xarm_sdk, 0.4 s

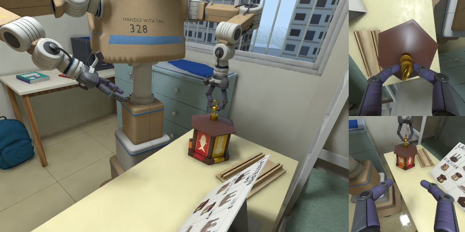R 294 -223 337, 17 80 -57, 98 -21 0, 62, tips 0 -40 146, 0 39 147. L 362 178 245, 1 2 -100, -100 -3 -1, 25, tips 0 21 145, 0 -21 146. Base. Camera 914 -453 597, -72 53 -45, 56 82 7
right.set_servo_cartesian([293.5, -223.2, 337.3, -179.8, -55.2, 77.8])
right.set_gripper_position(417)
right.move_thumb(0.0, -39.8, 146.1)
right.move_index(0.0, 38.6, 146.6)
left.set_servo_cartesian([362.4, 178.4, 244.6, -179.4, 0.9, -88.4])
left.set_gripper_position(169)
left.move_thumb(0.0, 20.9, 145.1)
left.move_index(0.0, -20.8, 145.7)
base.move(0.0, 0.0, 0.0)

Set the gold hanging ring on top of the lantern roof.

right.set_servo_cartesian([293.4, -223.0, 337.4, -179.8, -55.1, 77.9])
right.set_gripper_position(422)
right.move_thumb(0.0, -39.9, 146.1)
right.move_index(0.0, 39.7, 146.6)
left.set_servo_cartesian([363.0, 178.8, 242.3, -179.4, 1.0, -89.4])
left.set_gripper_position(68)
left.move_thumb(0.0, 10.4, 141.6)
left.move_index(0.0, -5.7, 140.5)
